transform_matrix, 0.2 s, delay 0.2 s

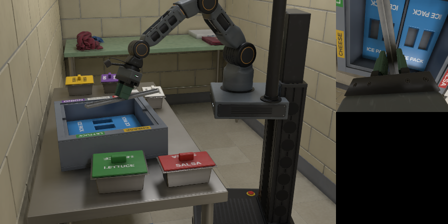R 553 318 192, 34 30 -89, 66 -75 0, 24. Base. Camera 319 1732 639, 4 -94 -34, -100 -4 -1
matrix: 0.672 0.656 0.344 0.553 0.586 -0.755 0.296 0.318 0.454 0.003 -0.891 0.192; gripper: 0.024
base: 0.000 0.000 0.000

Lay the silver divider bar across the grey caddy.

matrix: 0.808 0.420 0.413 0.606 0.375 -0.907 0.189 0.335 0.454 0.003 -0.891 0.193; gripper: 0.000
